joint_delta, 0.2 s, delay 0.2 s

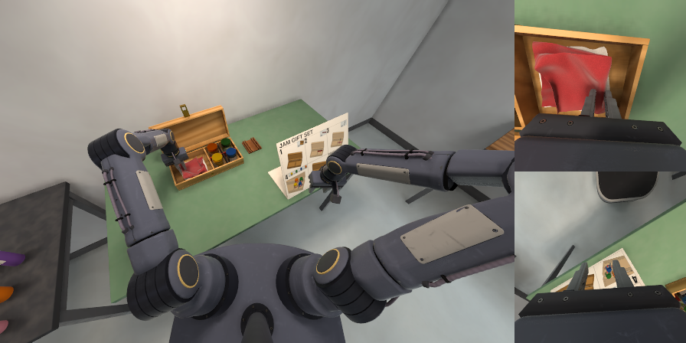R joints 41 19 45 126 -51 45 39, 372 -241 191, 12 0 -99, -1 100 0, 45. L joints 20 61 -4 60 -20 53 18, 584 400 47, 0 0 -100, -48 88 0, 16. Torso joints 586. Base. Head 0 55. Camera 46 0 789, 57 0 -82, 0 -100 0

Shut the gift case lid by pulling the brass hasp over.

L508468501515503513485500
